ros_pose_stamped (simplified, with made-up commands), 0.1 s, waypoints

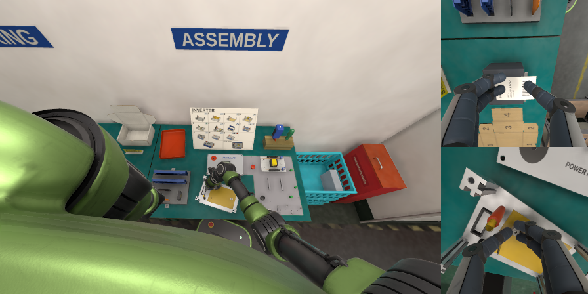R 326 157 39, 0 0 -100, 68 -73 0, 3, tips 0 -12 145, 12 7 146, -12 9 147. L 125 635 150, 0 0 -100, -97 -23 0, 29, tips 0 24 145, 12 -22 146, -12 -22 146. Base. Camera 94 27 1015, 45 17 -87, 36 -93 0
right_pose: {position: {x: 0.3258, y: 0.1567, z: 0.0387}, orientation: {x: 0.931, y: 0.366, z: 0.001, w: 0.001}}
right_gripper: {position: 0.0032}
right_thumb: {thumb_x: 0.0000, thumb_y: -0.0120, thumb_z: 0.1449}
right_index: {index_x: 0.0115, index_y: 0.0073, index_z: 0.1464}
right_middle: {middle_x: -0.0115, middle_y: 0.0091, middle_z: 0.1467}
left_pose: {position: {x: 0.1251, y: 0.6352, z: 0.1498}, orientation: {x: 0.784, y: -0.621, z: 0.001, w: 0.001}}
left_gripper: {position: 0.0292}
left_thumb: {thumb_x: 0.0000, thumb_y: 0.0240, thumb_z: 0.1455}
left_index: {index_x: 0.0115, index_y: -0.0223, index_z: 0.1461}
left_middle: {middle_x: -0.0115, middle_y: -0.0223, middle_z: 0.1461}
base: {forward: 0.0000, left: 0.0000, turn_left: 0.000}

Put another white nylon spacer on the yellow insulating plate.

right_pose: {position: {x: 0.3256, y: 0.1562, z: 0.0311}, orientation: {x: 0.931, y: 0.366, z: 0.001, w: 0.001}}
right_gripper: {position: 0.0000}
right_thumb: {thumb_x: 0.0000, thumb_y: -0.0085, thumb_z: 0.1436}
right_index: {index_x: 0.0115, index_y: 0.0051, index_z: 0.1456}
right_middle: {middle_x: -0.0115, middle_y: 0.0055, middle_z: 0.1452}
left_pose: {position: {x: 0.1251, y: 0.6350, z: 0.1499}, orientation: {x: 0.782, y: -0.623, z: 0.004, w: -0.001}}
left_gripper: {position: 0.0296}
left_thumb: {thumb_x: 0.0000, thumb_y: 0.0243, thumb_z: 0.1455}
left_index: {index_x: 0.0115, index_y: -0.0226, index_z: 0.1462}
left_middle: {middle_x: -0.0115, middle_y: -0.0226, middle_z: 0.1462}
base: {forward: 0.0005, left: 0.0005, turn_left: 0.000}
